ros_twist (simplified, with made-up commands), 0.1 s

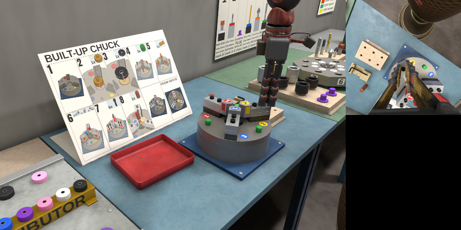R 423 141 151, 0 0 -100, -74 67 0, 11. Camera -93 780 507, 75 -47 -47, -53 -85 1

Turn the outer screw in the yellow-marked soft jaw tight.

twist: {linear: {x: 0.013, y: -0.002, z: -0.009}, angular: {x: 0.00, y: 0.00, z: 2.03}}
gripper: {position: 0.026}
